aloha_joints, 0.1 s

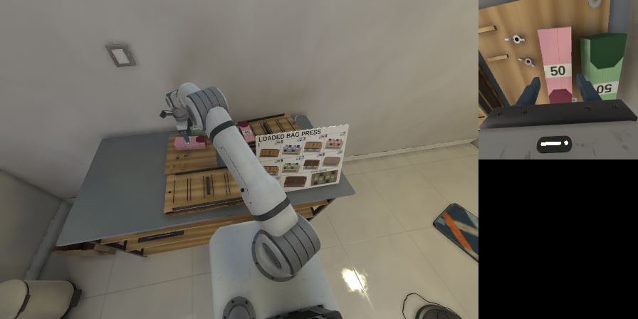R joints -25 59 61 0 60 -59, 694 299 95, 0 0 -100, 100 -9 0, 66. Torso joints 482. Base. Head -10 53. Camera -3 137 755, 59 -11 -80, -18 -98 0
[-0.441, 1.036, 1.067, -0.003, 1.041, -1.036, 0.60, 0.482, 0.000, 0.000, 0.000, -0.178, 0.929]

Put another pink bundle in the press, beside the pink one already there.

[-0.440, 1.043, 1.075, 0.000, 1.022, -1.034, 0.60, 0.482, 0.000, 0.000, 0.000, -0.178, 0.929]
